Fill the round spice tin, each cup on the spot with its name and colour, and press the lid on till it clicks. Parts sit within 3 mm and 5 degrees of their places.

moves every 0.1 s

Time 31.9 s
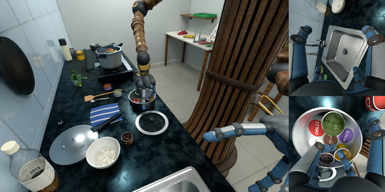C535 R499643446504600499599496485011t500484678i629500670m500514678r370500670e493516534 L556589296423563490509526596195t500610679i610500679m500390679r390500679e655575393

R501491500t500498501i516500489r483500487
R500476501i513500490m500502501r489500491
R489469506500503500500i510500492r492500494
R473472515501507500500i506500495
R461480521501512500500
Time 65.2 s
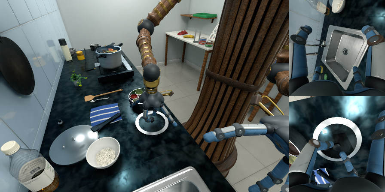C535 R507641394500600501446501416034t500473679i644500660m500527679r354500657e502539493 L556589296423563490509526596195t500610679i610500679m500390679r390500679e655575393

R501511501t500505500m500494500e503503497
R501508501t500505500m500494500e502502498
Rt500505500m500499500
Rt500505497i502500498m500491495r501500501
Rt500515491i499500501m500476486r506500505
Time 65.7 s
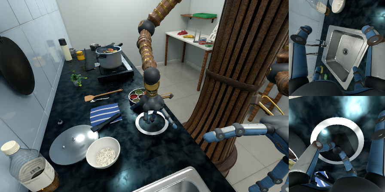C535 R507644394500600500446500416026t500478680i643500660m500523680r354500657e503540492 L556589296423563490509526596195t500610679i610500679m500390679r390500679e655575393

Rt500523484i495500504m500464475r508500506
R501497500t500525483i492500506m500462473r508500506
R501485500t500525484i491500507r508500506
R500472502i492500506r508500506
R498461510t500524485i492500505r508500505
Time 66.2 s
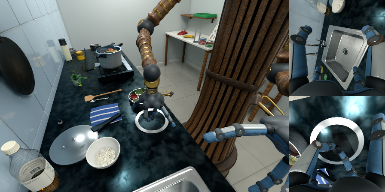C535 R506639394500600500446500416022t500480678i633500668m500522679r366500667e502539494 L556589296423563490509526596195t500610679i610500679m500390679r390500679e655575393

R497456519i496500503r508500505e487484523
R492464533i496500502r508500505e488483534
R488478545i496500502r508500504e494486543
R486488552i499500500r508500504e499488548
R486492554r507500504e501487549
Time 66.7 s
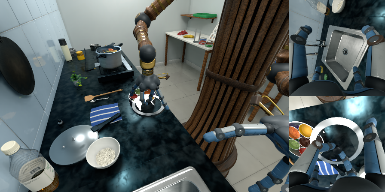C535 R501623413499600500446499416022t500479678i621500676m500522679r379500674e497531515 L556589296423563490509526596195t500610679i610500679m500390679r390500679e655574393

R487495554e504486548
R487496553r504500502e506484546
R487500552e508485544
R488505549e510487539
R491511537e509493526
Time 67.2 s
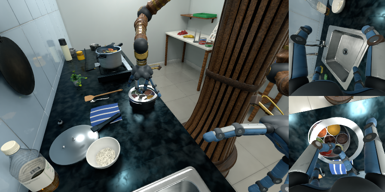C535 R493623441500600500446500416022t500479678i622500675m500522679r385500677e502523541 L556589296423563490509526596195t500610679i610500679m500390679r390500679e655574393

R495514522e506499513
R499509509e502501503
R500501502e500500499
Re499499498
hold
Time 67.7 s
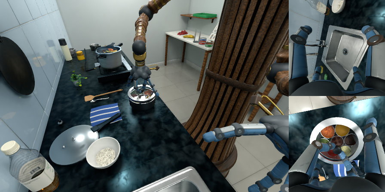C535 R491627447500600500446500416022t500479678i622500675m500522679r385500677e504523545 L556589296423563490509526596195t500610679i610500679m500390679r390500679e655574393

hold
hold
hold
R502498499
hold
hold
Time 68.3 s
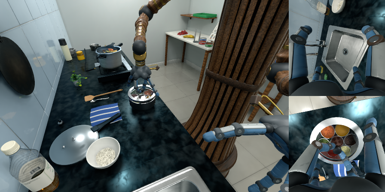C535 R492627447500600500446500416022t500479678i622500675m500522679r385500677e503523545 L556589296423563490509526596195t500610679i610500679m500390679r390500679e655574393

hold
R502500500
R502502500499501500500
R501504500
R501505501499500501500
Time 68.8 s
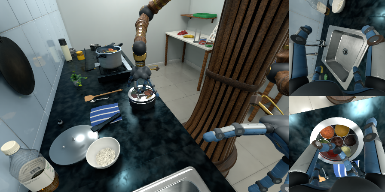C535 R492628447500600500445500417022t500479678i622500675m500522679r385500677e504524545 L556589296423563490509526596195t500610679i610500679m500390679r390500679e655574393

R502504500499500501500
R502504500
R502504500
R502504500
R501504500
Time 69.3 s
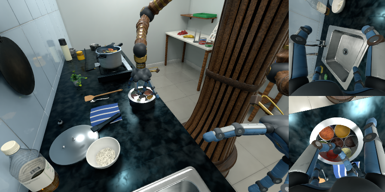C535 R492631447499600499445498417022t500479678i622500675m499522679r385500677e505525545 L556589296423563490509526596195t500610679i610500679m500390679r390500679e655574393

R501504500m501462473
R501504500
R502504500
R502506500
R502508500
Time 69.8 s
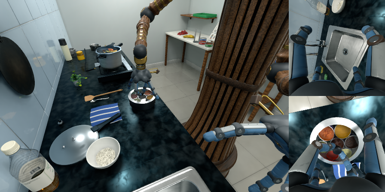C535 R492633447499600499445498417022t500480678i622500675m499521678r385500677e506526544 L556589296423563490509526596195t500610679i610500679m500390679r390500679e655574393

R502508500
R500499500
R501499500
hold
hold
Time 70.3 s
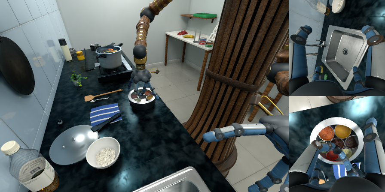C535 R491633447499600499445499417022t500479678i622500675m500521678r385500677e506526544 L556589296423563490509526596195t500610679i610500679m500390679r390500679e655574393

hold
hold
R502500499
R502498499
R502497499
hold
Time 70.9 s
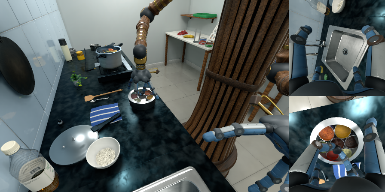C535 R491633447499600499445499417022t500479678i622500675m499521678r385500677e506526544 L556589296423563490509526596195t500610679i610500679m500390679r390500679e655574393

hold
R502499499t500519489i506500497m500471482
R502501499t500507497i502500499m500489495
Rt500499500i499500501m500501500
R502500500t500499500
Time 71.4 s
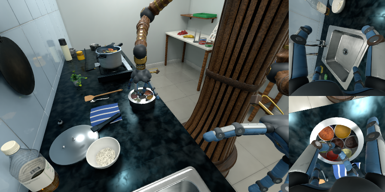C535 R492633447499600499445498417026t500477679i624500674m499523679r385500677e506526544 L556589296423563490509526596195t500610679i610500679m500390679r390500679e655574393

R502499500t500498499m500501499
R501496500t500498499m501502499
R501484501t500494500i508500495m501506500r490500495
R500471504500500501500t500496500i512500492m501504500r485500492
R493464515500500506500t500492501m500508501r483500490
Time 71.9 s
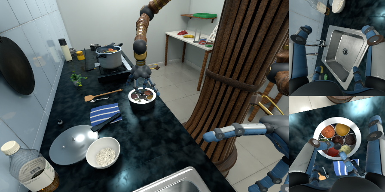C535 R491625448497600498445497417037t500472678i631500670m500528679r374500671e505523547 L556589296423563490509526596195t500610679i610500679m500390679r390500679e655574393

R487464527500500510500t500493500i509500494m500508500r485500490
R481472538501500514500i509500493r487500491
R478482544502500517500t500497500i508500493r491500493
R476487547502500519500i508500493r493500495e518480535
R476488547501500519500i505500496r495500496e522481534
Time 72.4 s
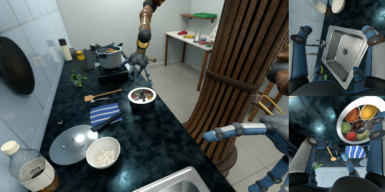C535 R478612470468595500448482416051t500465678i640500663m500536679r356500659e511511565 L556589297423563490509526596195t500610679i610500679m500390679r390500679e655574393

R477488546501501519500i505500496e526485533
R477488546501501519500i505500496r499500499e528487531
R477488546502500519500
R478489545502500518500e522483524
R481491537501500512500e507475516
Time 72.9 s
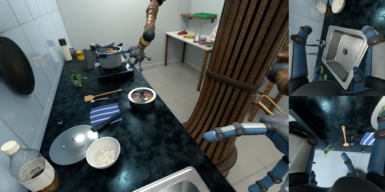C535 R464606493441581501455469416052t500464678i645500658m500536679r354500658e525502582 L556589297423563490509526596195t500610679i610500679m500390679r390500679e655574393

R486493527500500506500e501478510
R493496514
hold
R501498500
hold
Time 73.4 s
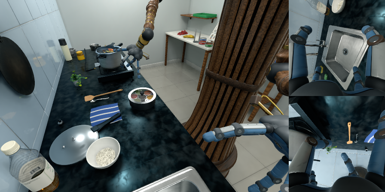C535 R460605500437578501457466416052t500464678i646500658m500536679r354500658e526496586 L556589296423563490509526596195t500610679i610500679m500390679r390500679e655574393

hold
hold
hold
hold
hold
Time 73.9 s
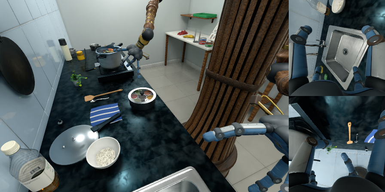C535 R460605500437577501457466416052t500464678i646500658m500536679r354500658e526496586 L556589296423563490509526596195t500610679i610500679m500390679r390500679e655574393

done
